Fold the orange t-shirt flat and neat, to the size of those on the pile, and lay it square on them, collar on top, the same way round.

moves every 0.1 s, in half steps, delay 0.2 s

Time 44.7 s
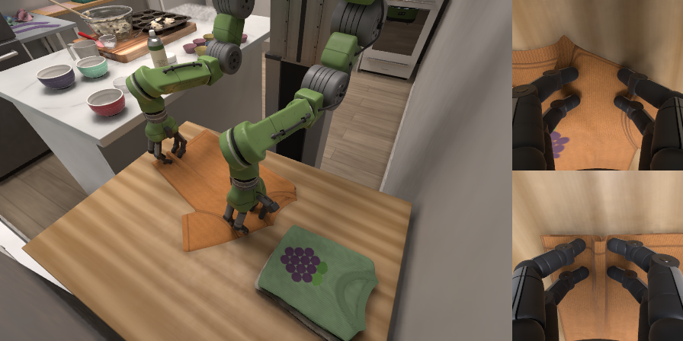C547 R431641402500600500569500572023t519480646i518519645m482519645r482481645e476586465 L497641339500600500431500427042t519529646i518471646m482471647r482529647e548580398

R504500504t500522489i500471483m500470483r500530483 L506504508t500495500i500504500m500505500r500495500
R504500504 L508504508t500495500i500504500m500505500r500495500
R504500504t500519490i500473484m500471483 L508502508t500495500i500504500m500505500r500495500
R504498504t500520490r500529482 L506502508t500495500i500504500m500504500r500495500
Ri500472483m500470482 L506502506t500495500i500504500m500504500r500495500
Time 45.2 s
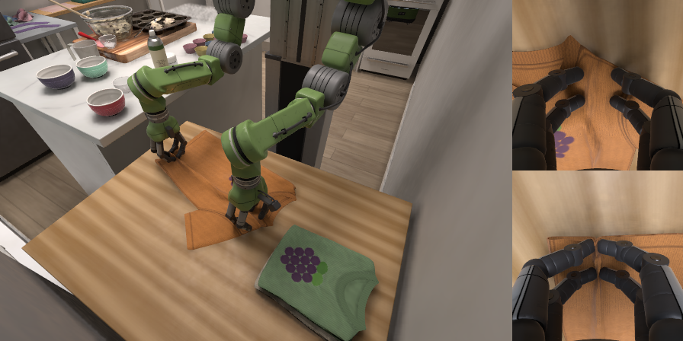C547 R432641403500600500569500572000t518491642i518507642m482508642r482492642e477586466 L498641341500600500431500427026t519520646i518478646m482479646r482522646e549581399

R504498504r500530482 L508502508t500495500m500504500r500495500
R504500504t500521489i500471482 L508502508t500495500i500504500m500504500r500495500
R504500504m500469481r500531481 L506502508t500495500m500504500r500495500
R504500504t500521488i500470481 L506502508t500495500i500503501m500504501r500495500
R504500504m500468480r500531480 L508502508t500495500i500503501m500504501r500495500
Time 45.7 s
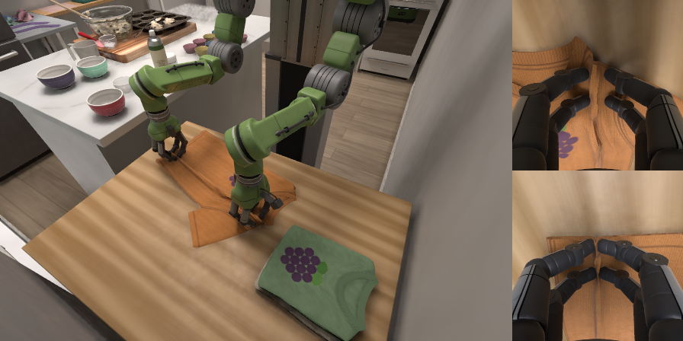C547 R433641404500600500569500572000t518492644i518507643m482508643r482492643e478586466 L500641342500600500431500428013t519513646i518484646m482485646r482515646e550581401

Rt500522488r500532480 L508502508t500495500i500503500m500504500r500496500
Lt500495500i500504500m500505500r500495500
L504504504t500495500i500504500m500505500r500495500
Rt500522487i500469480 Lt500494500m500505500r500495500
Lt500493499i500505500m500506500r500494500
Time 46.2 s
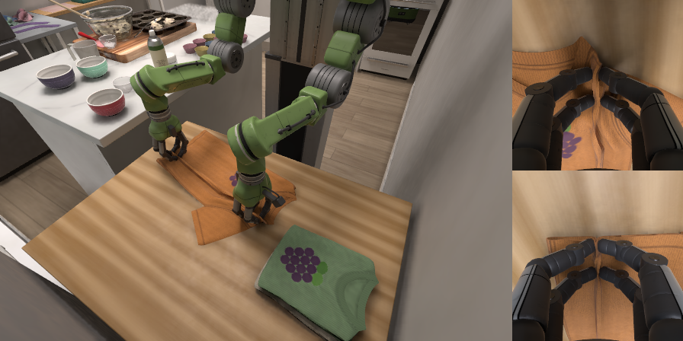C547 R433641404500600500569500572000t518492644i518507643m482508644r482492643e478586467 L501641343500600500431500428003t519507647i518488646m482490647r482511647e551581402

Lt500498499i500506500m500507499r500493499
Li500504499m500503499r500492499
Lt500488494i500513494m500515493r500486493
Lt500477488i500528484m500529483r500472483
Lt500468480i500539473m500542470r500461471
Lt500468479i500541472m500542469r500460470
R502498502500498500500 L504502504
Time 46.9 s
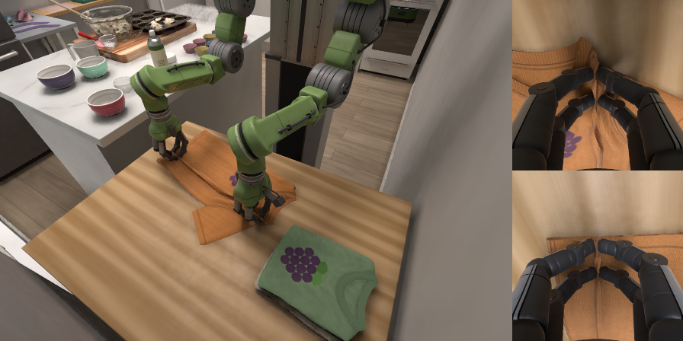C547 R433641404500600500569500572000t518492644i518507643m482508644r482492643e478586467 L501641343500600500431500428000t519504647i518489647m482491648r482507647e551581402

R502494504500496500500 L504498506500496498500
R502490504500494500500 L506494506500494498500
R504488506 L508486508
R506484508498498498500 L511478512498498500500
R509480512 L513474515498498498500
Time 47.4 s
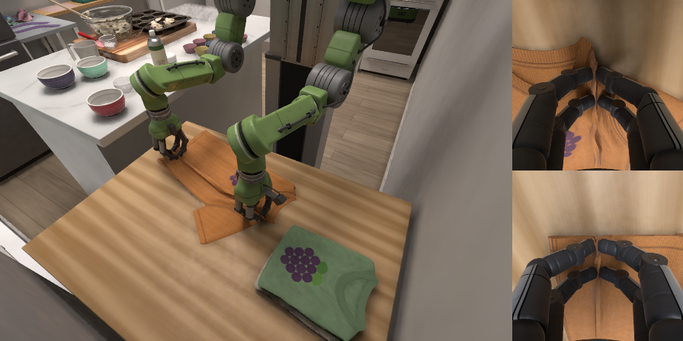C547 R434640405500600500567500574000t518492644i518507643m482508644r482492644e478586467 L502639344501600500433500426000t519504647i518489647m482492647r482507647e552581402

R511478518498498498500 L517470519498498498500
R515476519498496498500 L521466525498498498500
R517474523498496496500 L526462533498496496500
R519474527498496496500 L530462539498494496500
R517480521498496498500 L524472531
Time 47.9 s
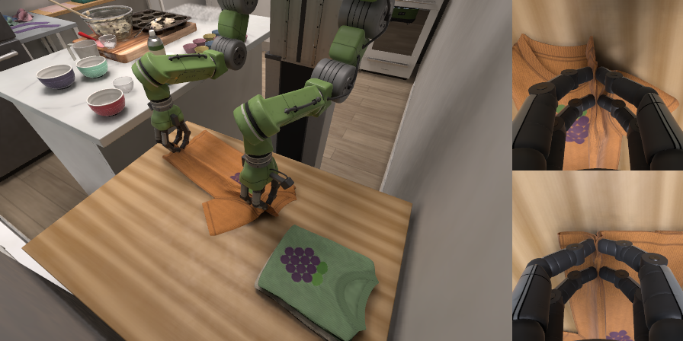C547 R437634409502600498565500576000t518492644i518507643m482508644r482492644e481584471 L507631350502600497435500424000t519504647i518489647m482492647r482507647e556579408

R511490512 L513486515
R502498502
hold
hold
hold
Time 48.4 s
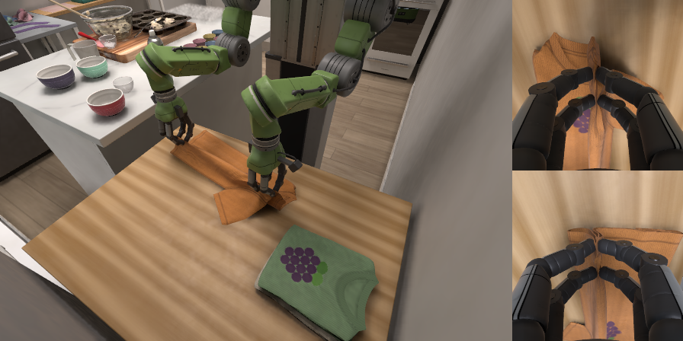C547 R439631412503600497564500577000t518492644i518507643m482508644r482492644e483584474 L510627354503600497436500423000t519504647i518489647m482492647r482507647e559578411

hold
hold
R506488510500498498500 L509484514498498498500
R511480518498496496500 L517468527498496496500
R513478519496496496500 L522462533496496496500
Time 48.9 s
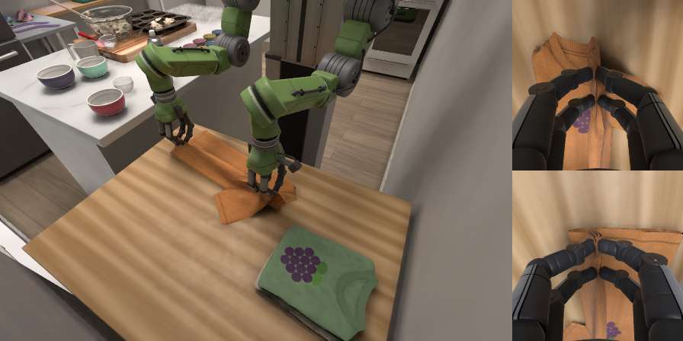C547 R440630412504600497563500578000t518492644i518507643m482508644r482492644e483583474 L510626354504600497437500423000t519504647i518489647m482492647r482507647e560578412

R511478520496496496500 L522462533496496496500
R511478520498494496500 L520462533498494494500
R509482518498494494500 L518462531498494494500
R507484516496494494500 L516462531498494494500
R505484514496494494500m500467479 L514464533498494494500
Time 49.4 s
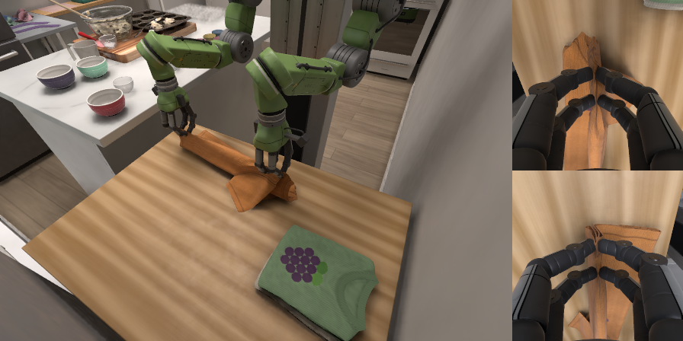C547 R443625417508599494559500580000t519492644i518507643m482508644r482492644e487581477 L516615363508599493440500420000t518504647i518489647m482492647r482507647e565573417

R505486514498492494500 L514464535496492494500
R503486514496492494500 L514464535496492492500
R503488514496492492500 L512466533498492492500
R501492512496492492500 L510468532498492492500
R498494508498494494500 L507472530498494494500
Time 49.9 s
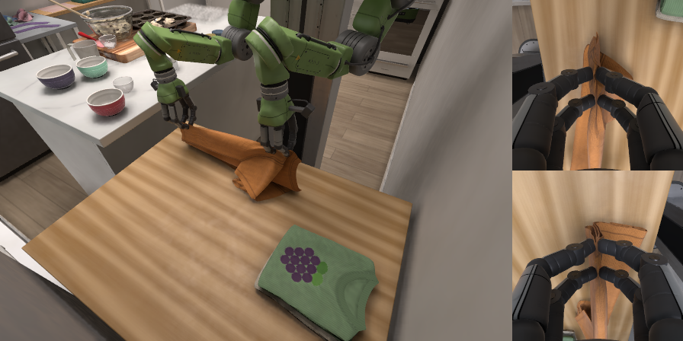C547 R444621421515598491554500584000t519492644i518507643m482508644r482492644e489579478 L520606372515598490446500416000t518504647i518489647m482492647r482507647e571566421

R498496506498494496500 L505476524498494494500
L503486514
L502496504
R502498500500500498500
hold
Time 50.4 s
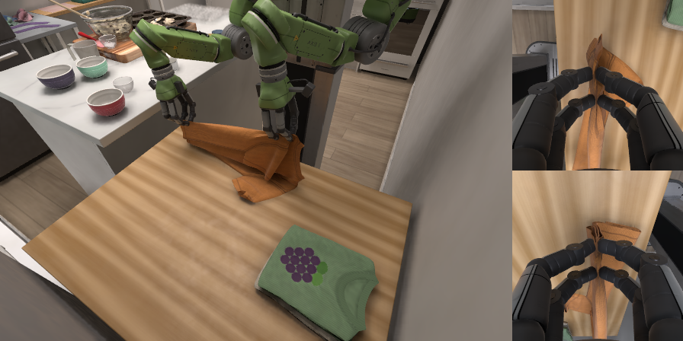C547 R443620422518598489550500586000t519492644i518507643m482508644r482492644e489578477 L521601377519598489450500414000t519504647i518489647m482492647r482507647e573560421

hold
hold
hold
L502500502
R500500500 L502500504
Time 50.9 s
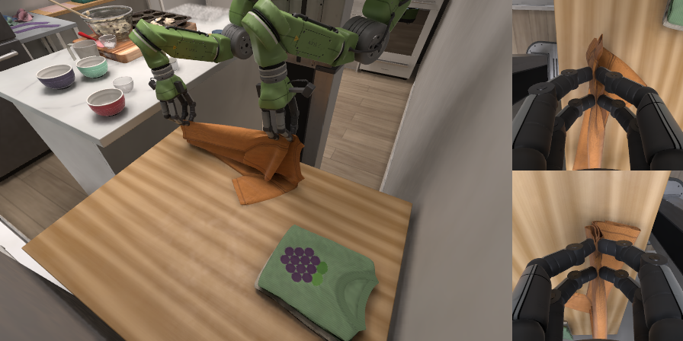C547 R444620422519598489550500586000t519492644i518507643m482508644r482492644e489578477 L521601377519598489450500414000t519503647i518489647m482492647r482507647e573560421

hold
hold
hold
R500502498504502502500 L497508488504502500500
R500504492508504502500 L495518476508504500500
R497506488512504499500 L490524468512504499500
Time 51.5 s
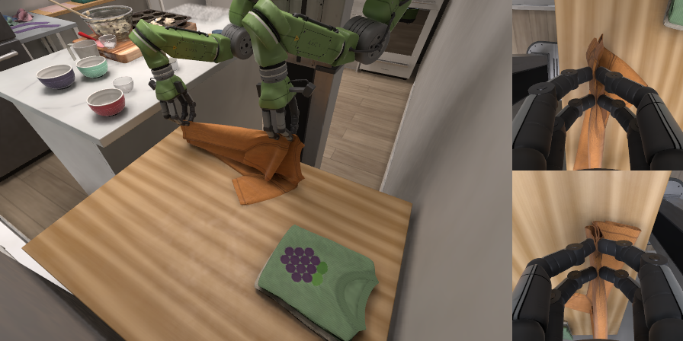C547 R444620422519598490551499586000t519492644i518507643m482508644r482492644e488578476 L521601377519598490449501414000t519503647i518489647m482492647r482507647e572560421

R497508486514504499500 L488528465514504499500
R495510484514504499500 L488530463514504499500
R495510486514504497500 L488530467512504499500
R495510486514504497500 L486528469512504499500
R495510486514504499500i500468480 L487530471512504499500
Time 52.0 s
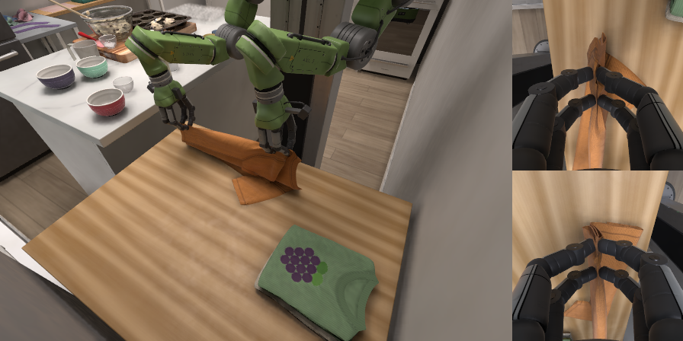C547 R442623418519598501554489584000t519492644i518507643m482508644r482492644e482576472 L518609368520598501446512417000t519503647i518489647m482492647r482507647e563563415

R495512486514504499500 L487530471512504499500e468500467
R493514486512504497500 L487530473512504497500e468494465
R493514486512504495500r500533479e487498485 L487528475512504497500e468492465
R493514488512504495500 L487528477512502497500
R496506494508502498500 L493516486506502500500
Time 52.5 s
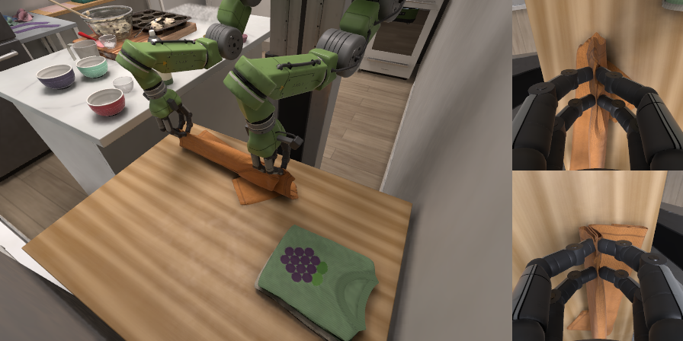C547 R441626415522597512556477579000t518492644i518507643m482508644r482492644e476574465 L514617360523597513444524421000t519503647i518489647m482491647r482507647e553562406

Rt500523487
Ri500468479
R504498502
hold
hold
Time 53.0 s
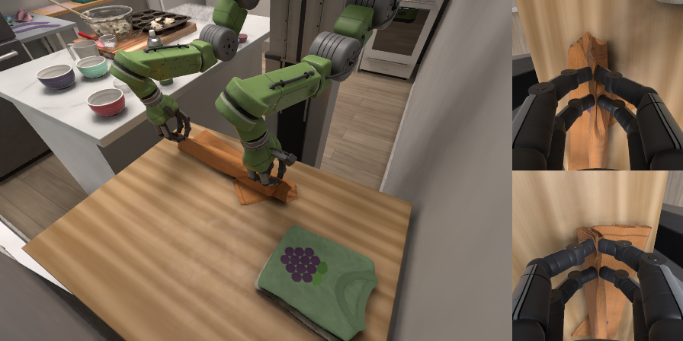C547 R440627414524596517557473577000t518492644i518507644m482508644r482492644e474574463 L513620358523596517443527423000t519503647i518488647m482491647r482507647e551563403

hold
hold
hold
hold
R498496498504502500500 L493504488504502500500
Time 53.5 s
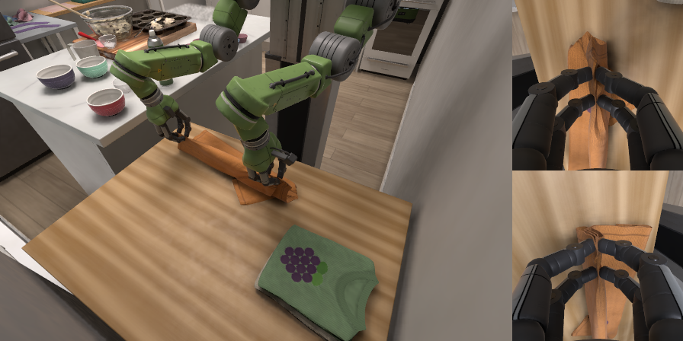C547 R440628413524596517557473577000t518492644i518507644m482508644r482492644e474574462 L512620358523596517443527423000t519503647i518488647m482491647r482507647e551563403

R496496490510504500500 L485510475510504498500
R493502486510504498500 L483516473510504498500
R491510486510504498500 L485520477510504498500
R491512488510502498500 L487522483510504498500
R494512490510502496500 L487522483508502498500
